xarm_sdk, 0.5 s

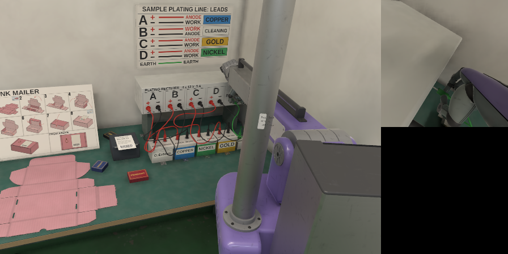R 862 80 181, 13 24 -96, 38 -91 -17, 0, tips 18 38 104, 19 58 104, 7 33 70, -8 28 64, -17 31 57. Base. Camera -612 311 819, 88 -1 -47, 2 -100 5
arm.set_servo_cartesian([861.7, 80.1, 181.3, -169.9, -11.9, 20.3])
arm.set_gripper_position(0)
arm.move_thumb(17.8, 37.6, 104.2)
arm.move_index(19.0, 57.5, 104.3)
arm.move_middle(6.9, 32.5, 69.6)
arm.move_ring(-8.0, 28.5, 64.4)
arm.move_little(-16.8, 31.0, 56.5)
base.move(0.0, 0.0, 0.0)

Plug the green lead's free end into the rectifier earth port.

arm.set_servo_cartesian([849.1, 76.6, 180.7, -169.9, -11.9, 20.9])
arm.move_thumb(20.8, 56.2, 87.7)
arm.move_index(22.6, 40.6, 93.0)
arm.move_middle(6.9, 32.6, 69.7)
arm.move_ring(-8.7, 29.0, 63.3)
arm.move_little(-16.2, 30.9, 57.8)
base.move(0.1, 0.2, 0.0)
